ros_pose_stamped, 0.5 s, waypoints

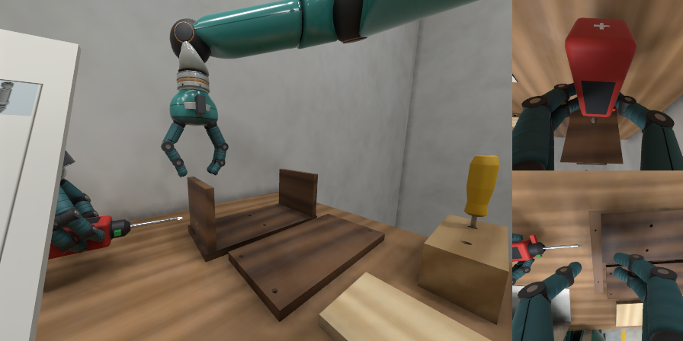R 532 -151 167, -1 -1 -100, -1 -100 1, 44, tips 0 -31 146, 12 30 146, -12 30 147. L 538 22 77, 0 -43 -90, 100 -1 0, 35, tips 0 26 145, 12 -27 147, -12 -27 146. Base. Camera 175 -52 210, 82 -56 -14, -56 -83 0
right_pose: {position: {x: 0.5317, y: -0.1515, z: 0.1671}, orientation: {x: 1.000, y: -0.004, z: -0.003, w: 0.003}}
right_gripper: {position: 0.0437}
right_thumb: {thumb_x: 0.0000, thumb_y: -0.0308, thumb_z: 0.1456}
right_index: {index_x: 0.0115, index_y: 0.0296, index_z: 0.1464}
right_middle: {middle_x: -0.0115, middle_y: 0.0303, middle_z: 0.1472}
left_pose: {position: {x: 0.5380, y: 0.0217, z: 0.0775}, orientation: {x: 0.693, y: 0.686, z: -0.156, w: 0.158}}
left_gripper: {position: 0.0352}
left_thumb: {thumb_x: 0.0000, thumb_y: 0.0257, thumb_z: 0.1448}
left_index: {index_x: 0.0115, index_y: -0.0266, index_z: 0.1468}
left_middle: {middle_x: -0.0115, middle_y: -0.0266, middle_z: 0.1464}
base: {forward: 0.0000, left: 0.0000, turn_left: 0.000}

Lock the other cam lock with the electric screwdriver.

right_pose: {position: {x: 0.5319, y: -0.1515, z: 0.1657}, orientation: {x: 1.000, y: -0.004, z: -0.002, w: 0.004}}
right_gripper: {position: 0.0440}
right_thumb: {thumb_x: 0.0000, thumb_y: -0.0318, thumb_z: 0.1455}
right_index: {index_x: 0.0115, index_y: 0.0295, index_z: 0.1464}
right_middle: {middle_x: -0.0115, middle_y: 0.0304, middle_z: 0.1471}
left_pose: {position: {x: 0.5380, y: 0.0217, z: 0.0695}, orientation: {x: 0.693, y: 0.685, z: -0.156, w: 0.158}}
left_gripper: {position: 0.0206}
left_thumb: {thumb_x: 0.0000, thumb_y: -0.0095, thumb_z: 0.1287}
left_index: {index_x: 0.0115, index_y: 0.0052, index_z: 0.1338}
left_middle: {middle_x: -0.0115, middle_y: 0.0042, middle_z: 0.1344}
base: {forward: -0.0002, left: -0.0001, turn_left: 0.000}
